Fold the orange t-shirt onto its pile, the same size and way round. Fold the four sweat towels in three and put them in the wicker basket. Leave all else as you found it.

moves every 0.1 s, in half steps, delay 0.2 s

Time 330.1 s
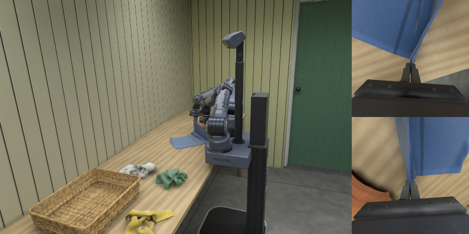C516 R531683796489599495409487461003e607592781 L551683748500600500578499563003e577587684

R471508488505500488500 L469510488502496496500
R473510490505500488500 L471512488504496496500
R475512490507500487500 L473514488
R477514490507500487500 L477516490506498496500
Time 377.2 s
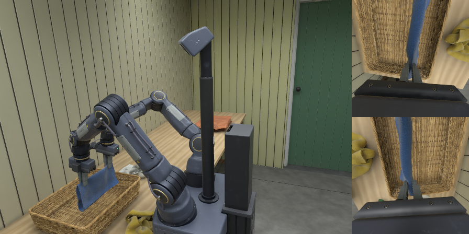C516 R402654545490599504409489539012e468579589 L385654504490599504591511461008e440556455

R529536488498500496500 L527536488500500496500
R527540488498500496500 L525542488498500496500
R525544490498500496500 L525544490498500496500
R523546492498500496500 L523544490498500496500
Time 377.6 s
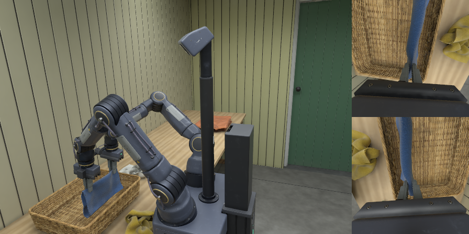C516 R408661542492600503408492539012e468580591 L390661502492600504592509461008e440556455

R521544492500500496500 L521544492498500496500
R516542493500500496500 L518544493498500494500
R512542495498500496500 L514540495
R504538500498500496500 L506536498498500494500
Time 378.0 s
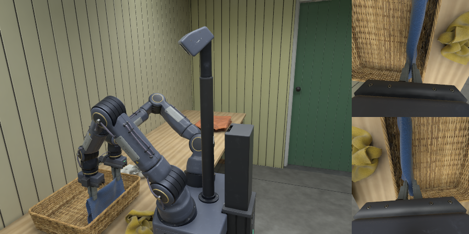C516 R412671541495600502408495539012e466583591 L394671500495600502592505461008e437558457

R500534502498500494500e482532507 L500534502498500494500
R490530505497500492500 L490530505497500492500
R484528507495500492500 L484528507497500490500
R481528509495500492500 L479528510495500490500
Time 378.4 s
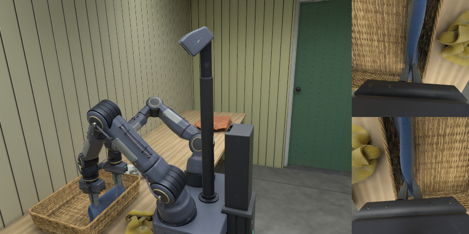C516 R412679541499600500408499539011e463587592 L395679500499600500592501461008e432562460

R477528510495500490500 L477528510495500490500
R473528512495500488500 L475528512495500488500
R471526512495500488500 L471526512495500488500
R469526514495500488500 L469526514495500488500
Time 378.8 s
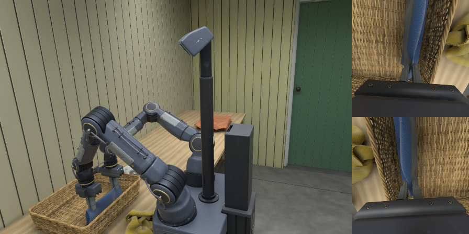C516 R407685543506600497408507539011e459595592 L390685502506600497592493461008e425568464

R469526514495500490500 L467526514495500488500
R469528514495500488500 L469528514495500488500
R473526512495498488500 L473526512495500488500
R477524510495498488500 L479524510495500488500
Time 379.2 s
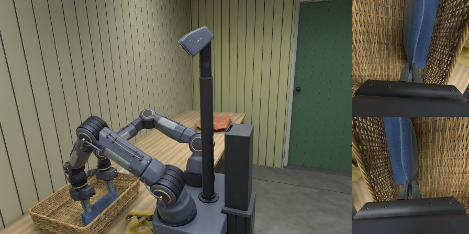C516 R400691546515599493409516539008e454604590 L383691505515599494591484461008e417578469

R480522507495500490500 L481522509495500488500
R484518507497500492500 L484518507495500490500
R486516507497500492500 L486516505497500492500
R490512505498500494500 L490512505498500494500
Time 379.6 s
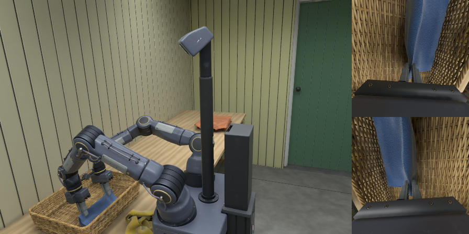C516 R395696548523597490411525538008e449612586 L378696507523597490589475462008e411588473

R494510502498500494500 L494510502498500494500
R496508502498500496500 L496508502498500496500
R496506502 L496506502498500496500
hold
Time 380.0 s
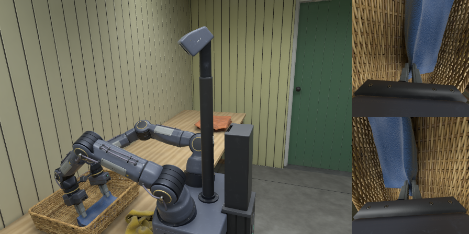C516 R393699549528595488412530537008e447618583 L376699508528595489588470463008e409594476

R500500502500500498500
R502498500
hold
hold
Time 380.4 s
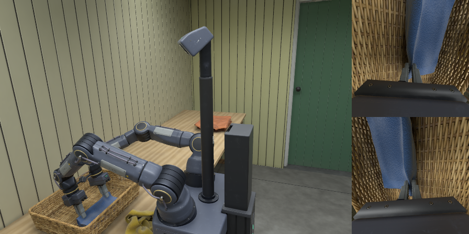C516 R392700549529595488413531537008e446619582 L375699509529595488587469463008e408597476

hold
R500498502 L500498500500500500507
R498498502500500500507 L498498500500500500510
R498498502 L496498502500500500507
R496496502500500502516 L496498502500500500517
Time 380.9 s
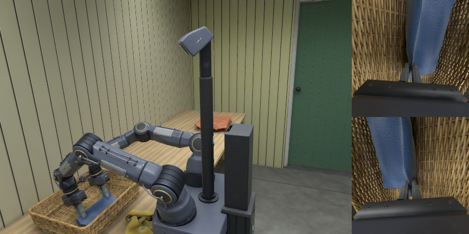C516 R392699549529595488413531537008e446619581 L375699509529595488587469463008e408597476

R496496502 L496496502
R494496502500500500510 L496496502500500500516
R496498502 L494498504
R492496505500500502500 L492498505500500502500
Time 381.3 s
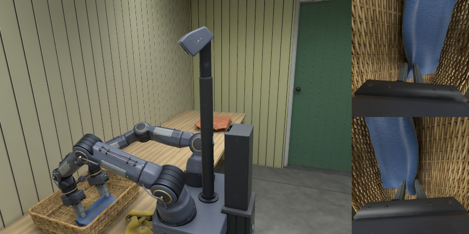C516 R391699550528595488412530537031e446620581 L373699509529595488587469463016e408598477

R479490510503500510500 L481490509505500510500
R465480517507500518500 L467482514507500518500
R475466512507500520500 L473470512507500518500
R488452507507500518504e513464519 L486458505505500516504
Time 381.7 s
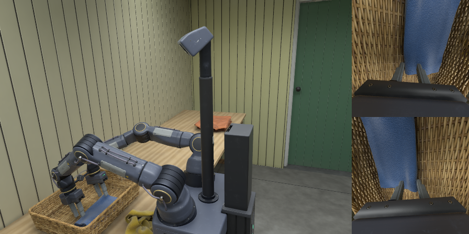C516 R387698551524596489411527538034e445620580 L370698511525596490589473462034e407598477

R502436504505500514500 L498442500505500514500
R504424504505500512506 L502428500505500512506
R506418502505500512500 L504420498505500512500
R508422501505500510500 L506422498505500510507
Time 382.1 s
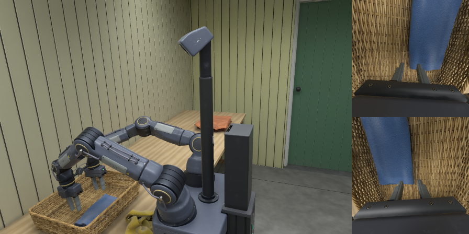C516 R384687553513599494409514539040e448612583 L367689512514599494591485461034e410590475

R512426505503500508500 L508426497505500510500
R519430507502500506500 L514430499503500508500
R529438512502500506500 L520436499502500506500
R535440517502500506503e538458529 L526436498502500504500
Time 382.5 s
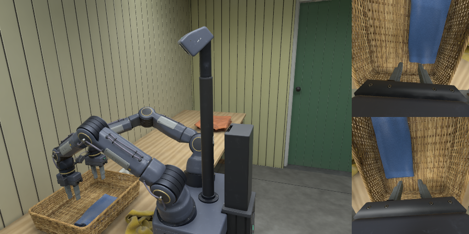C516 R386672554506600497408507539040e453600585 L368673511507600497592493461041e417578470

R544440523502500506500e545460535 L534438499502500506503
R548444525502500504500 L540440501502500506500
R550452524502500504500 L540446499502500504500
R546456523 L538452499502500504500
